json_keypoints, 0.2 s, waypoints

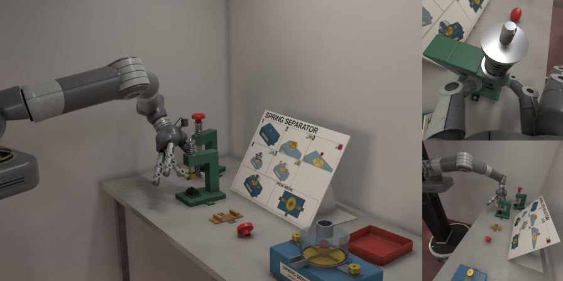R 676 -132 919, -5 -68 -73, -100 3 4, 21, tips 0 -23 176, 30 122 160, 0 21 179, -30 125 157. Base. Camera -626 -1369 1528, 72 64 -27, 65 -76 -3
{"arm": {"points": [681.9, -50.3, 1006.4, 696.5, -132.8, 918.1, 655.8, -131.5, 919.6], "thumb": [0.0, -23.0, 176.5], "index": [30.3, 121.9, 159.6], "middle": [0.0, 21.0, 179.1], "ring": [-30.3, 124.6, 157.0]}, "base": [0.0, 0.0, 0.000]}

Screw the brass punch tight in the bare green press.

{"arm": {"points": [662.7, -51.9, 1006.2, 687.4, -130.7, 918.2, 662.1, -135.5, 919.2], "thumb": [0.0, -18.0, 174.5], "index": [30.3, 121.9, 158.6], "middle": [0.0, 13.0, 176.1], "ring": [-30.3, 120.6, 161.0]}, "base": [-0.1, 0.0, 0.000]}
